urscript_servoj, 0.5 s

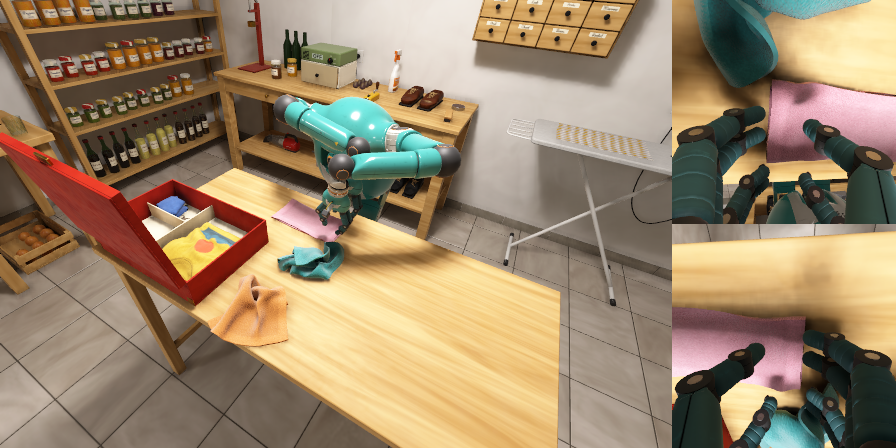R joints 149 11 -92 71 114 -86 -5, 426 177 66, 9 -11 -99, -3 99 -12, 36, tips 0 -27 145, 12 26 146, -12 26 146. L joints 128 75 -86 102 -66 85 -33, 507 185 64, -9 -13 -99, 5 -99 12, 36, tips 0 27 145, 12 -26 147, -12 -26 146. Torso joints 329. Base. Camera 1201 568 714, -69 -37 -63, -50 86 5
servoj([2.5931, 0.1884, -1.6129, 1.2355, 1.9973, -1.4923, -0.0840]) # right
rq_move(183) # right
set_thumb([0.000, -0.027, 0.145]) # right
set_index([0.012, 0.026, 0.146]) # right
set_middle([-0.012, 0.026, 0.146]) # right
servoj([2.2411, 1.3003, -1.5068, 1.7781, -1.1555, 1.4775, -0.5810]) # left
rq_move(183) # left
set_thumb([0.000, 0.027, 0.145]) # left
set_index([0.012, -0.026, 0.147]) # left
set_middle([-0.012, -0.026, 0.146]) # left
set_torso([0.329])
set_base([0.000, 0.000, 0.0000])

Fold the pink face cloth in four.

servoj([2.5879, 0.1567, -1.6214, 1.2023, 1.9978, -1.4943, -0.0426]) # right
servoj([2.2222, 1.3005, -1.5044, 1.7794, -1.1594, 1.4686, -0.6247]) # left
rq_move(182) # left
set_index([0.012, -0.026, 0.146]) # left
